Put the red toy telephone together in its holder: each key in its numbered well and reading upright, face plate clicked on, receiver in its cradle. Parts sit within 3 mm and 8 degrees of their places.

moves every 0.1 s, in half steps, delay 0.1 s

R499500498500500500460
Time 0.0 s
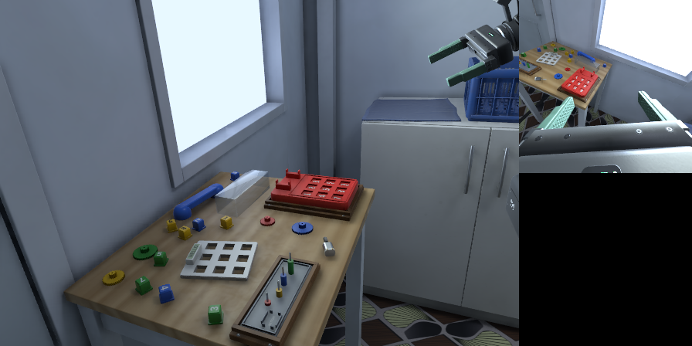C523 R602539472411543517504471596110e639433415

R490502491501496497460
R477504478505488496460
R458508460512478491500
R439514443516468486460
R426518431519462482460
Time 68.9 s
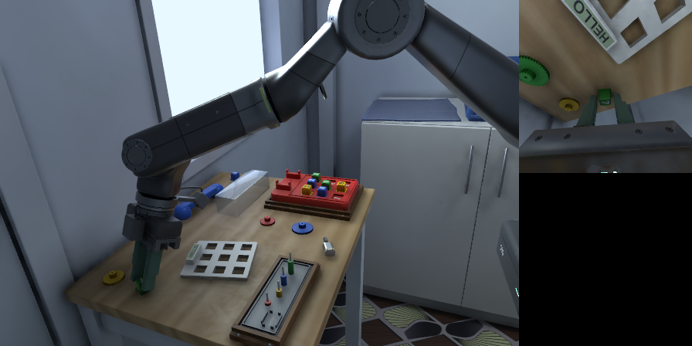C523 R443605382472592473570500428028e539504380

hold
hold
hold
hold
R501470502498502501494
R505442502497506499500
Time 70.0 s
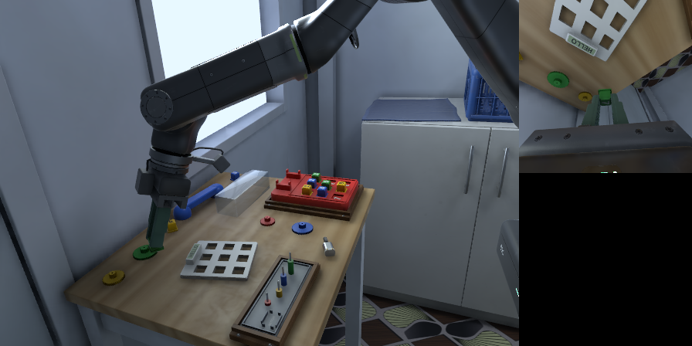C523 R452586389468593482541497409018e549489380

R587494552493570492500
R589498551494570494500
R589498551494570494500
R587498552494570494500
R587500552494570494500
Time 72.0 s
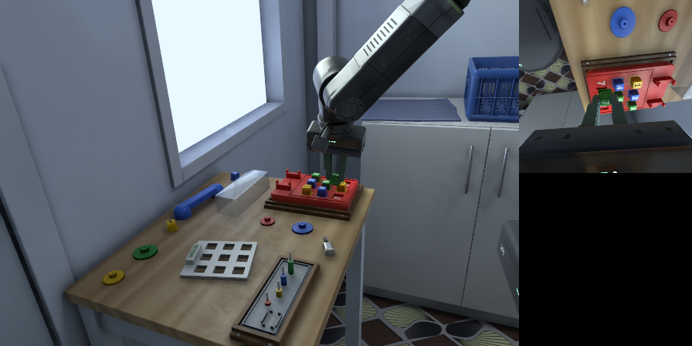C523 R538589442505595530409492541018e585462393

R504508501
hold
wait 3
R499498498
hold
hold
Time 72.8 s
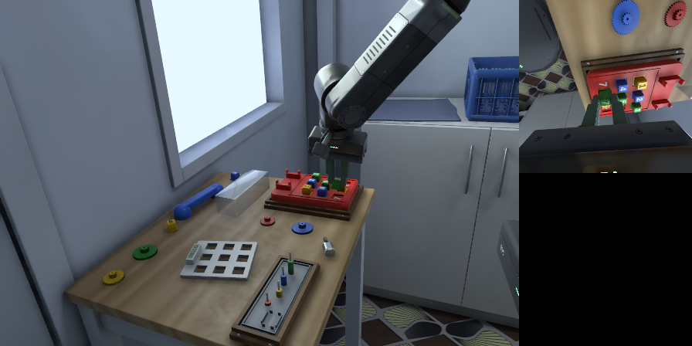C523 R539591442506595531410492543018e583463394

hold
R501514497
R501528497
R503528497
R504516499
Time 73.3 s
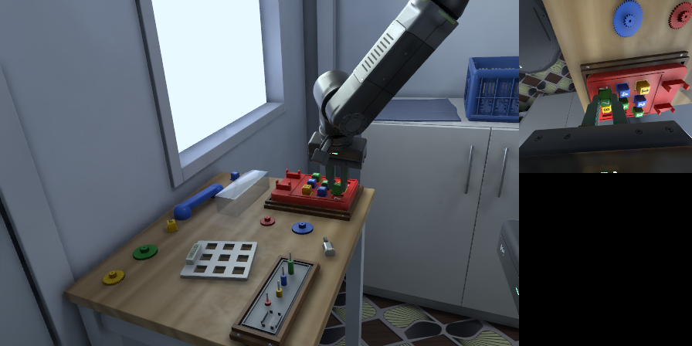C523 R539595442506595531410492543018e581465394

R506508500
R507504502501500497500
R503504501506500487500
R499506498507500478500
R499504498505500483500
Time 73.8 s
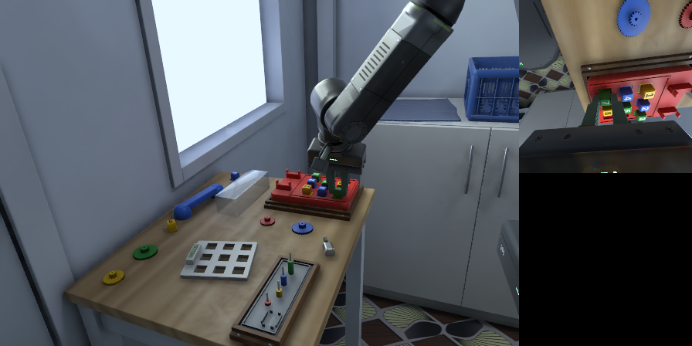C523 R540597442512594533410496542018e578467395

hold
hold
R502500499500500500500
hold
R502500499500500500510
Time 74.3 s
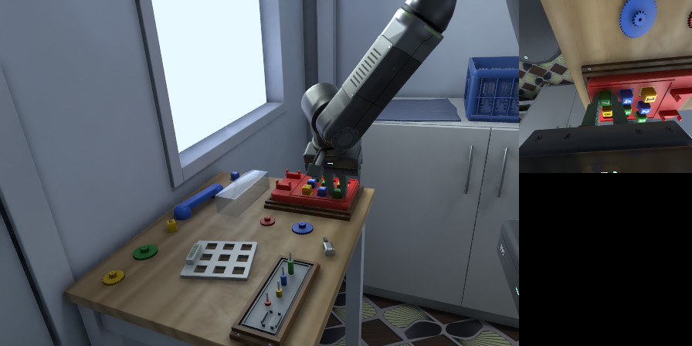C523 R539597442517592535409501542018e575469394

R502500499500500500507
hold
hold
hold
hold
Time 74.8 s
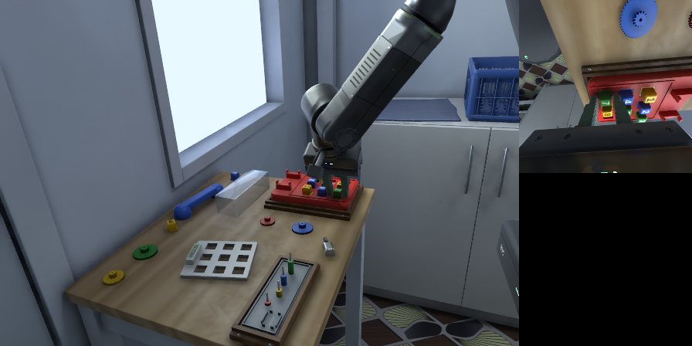C523 R539598442517592535409501542025e574469394

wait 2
R502472499
R497446503500496500503
R478446523496476501500
R459464545492454503500
R450482554492440501500
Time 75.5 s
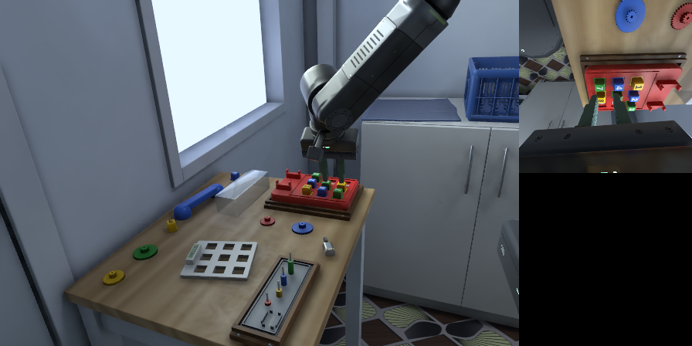C523 R536589445512593534405501531028e580465393

R451492552492432501500
R453498547494430502500
R455498546496430501500
R456498548497430499500
R454498549497430499500
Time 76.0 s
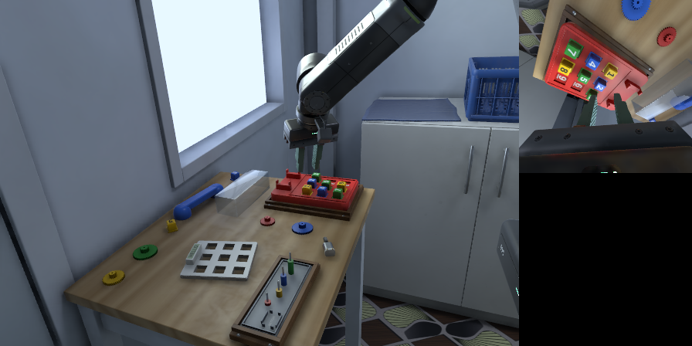C523 R523587458491595530404501470028e580467400

R455498546497430499500
R455498546500430500500
R456498548502430499500
R456498548502430499500
R455498546500430500500
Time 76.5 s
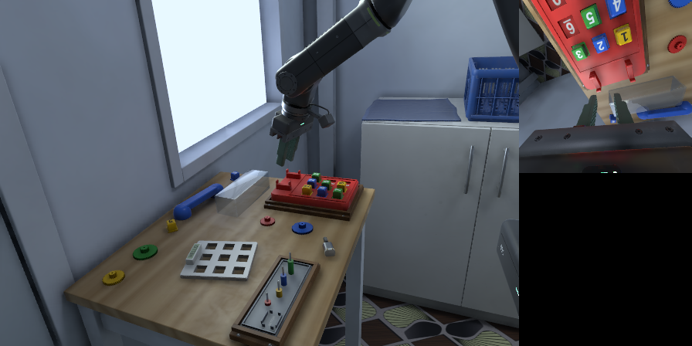C523 R510587471477596518441501419028e576472410

R455498546500430500500
R455498546500428500500
R455498546501428502500
R455498546499430504500
R455500546499430504500
